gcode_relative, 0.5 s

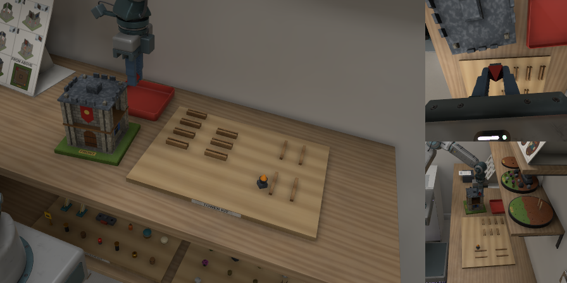R 551 -20 202, 0 0 -100, 100 7 0, 22. Camera -165 -442 685, 75 22 -63, 35 -93 9

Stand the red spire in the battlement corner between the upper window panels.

G91 G1 X4.8 Y111.1 Z13.4 A0.0 B-0.2 C4.7 S0.2
